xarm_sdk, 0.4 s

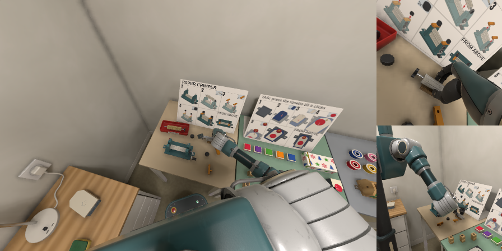R 425 -293 29, 2 -1 -100, 85 -53 2, 21, tips 15 28 124, 24 64 125, 6 64 125, -9 41 57, -21 40 52. Base. Head -17 57. Camera 118 -25 779, 52 -15 -84, -29 -96 0
arm.set_servo_cartesian([425.3, -292.9, 28.8, 178.8, -0.1, 58.3])
arm.set_gripper_position(190)
arm.move_thumb(15.3, 28.0, 124.1)
arm.move_index(23.7, 64.4, 125.3)
arm.move_middle(6.3, 64.4, 125.0)
arm.move_ring(-9.4, 40.9, 57.5)
arm.move_little(-21.3, 40.5, 52.4)
base.move(0.0, 0.0, 0.0)
head.move(-16.8, 57.3)

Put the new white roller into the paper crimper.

arm.set_servo_cartesian([426.1, -280.8, 76.2, 178.9, 0.1, 67.8])
arm.set_gripper_position(58)
arm.move_thumb(17.4, 50.2, 117.0)
arm.move_index(22.0, 52.0, 121.5)
arm.move_middle(6.3, 54.7, 121.3)
arm.move_ring(-10.4, 41.8, 56.7)
arm.move_little(-21.4, 41.9, 51.1)
base.move(0.1, 0.0, 0.0)
